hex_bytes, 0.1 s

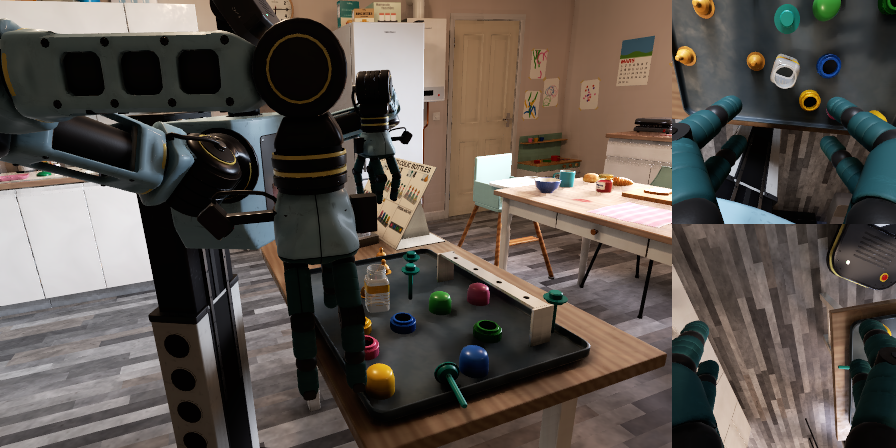R -23 200 325, 0 100 0, -16 0 99, 112, tips 19 -66 131, 19 66 131, -19 66 131, -19 -66 131. L 80 201 883, 0 100 2, 42 1 -91, 65, tips 18 41 131, 19 -40 131, -19 -40 131, -19 40 131. Base. Camera 492, -1 29 96, 100 5 0

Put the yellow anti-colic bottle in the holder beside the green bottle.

8008008008008008000008008008008008008008008008008008008008057FA96280680A8B56C4800800800800800800800800800800800800800800800
